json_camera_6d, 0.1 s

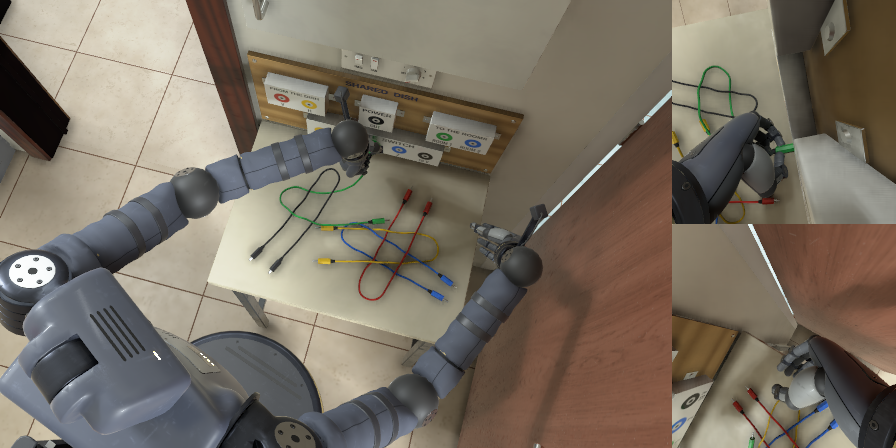R 309 9 1325, -55 -36 75, 75 17 63, 20, tips 15 29 124, 21 65 125, 4 65 125, -12 66 122, -28 67 109. L 89 -164 1402, 70 -6 71, 68 -23 -70, 0, tips 12 -40 103, 18 -60 108, 7 -45 62, -10 -44 55, -22 -42 51. Base. Camera 1368, 0 -31 -95
{"right": {"position": [0.309, 0.009, 1.325], "rotation": [0.357, -0.916, -0.182, 0.754, 0.167, 0.635], "gripper": 0.020, "thumb": [0.015, 0.029, 0.124], "index": [0.021, 0.065, 0.125], "middle": [0.004, 0.065, 0.125], "ring": [-0.012, 0.066, 0.122], "little": [-0.028, 0.067, 0.109]}, "left": {"position": [0.089, -0.164, 1.402], "rotation": [-0.200, -0.972, 0.119, 0.681, -0.226, -0.697], "gripper": 0.000, "thumb": [0.012, -0.040, 0.103], "index": [0.018, -0.060, 0.108], "middle": [0.007, -0.045, 0.062], "ring": [-0.010, -0.044, 0.055], "little": [-0.022, -0.042, 0.051]}, "base": [0.000, 0.000, 0.000]}

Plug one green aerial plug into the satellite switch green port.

{"right": {"position": [0.310, 0.009, 1.326], "rotation": [0.357, -0.916, -0.181, 0.754, 0.168, 0.635], "gripper": 0.020, "thumb": [0.015, 0.029, 0.124], "index": [0.021, 0.065, 0.126], "middle": [0.004, 0.065, 0.125], "ring": [-0.012, 0.066, 0.122], "little": [-0.028, 0.067, 0.109]}, "left": {"position": [0.088, -0.166, 1.404], "rotation": [-0.198, -0.973, 0.119, 0.682, -0.224, -0.696], "gripper": 0.000, "thumb": [0.022, -0.066, 0.083], "index": [0.026, -0.028, 0.082], "middle": [0.007, -0.045, 0.062], "ring": [-0.010, -0.044, 0.054], "little": [-0.022, -0.042, 0.051]}, "base": [0.000, 0.000, 0.000]}
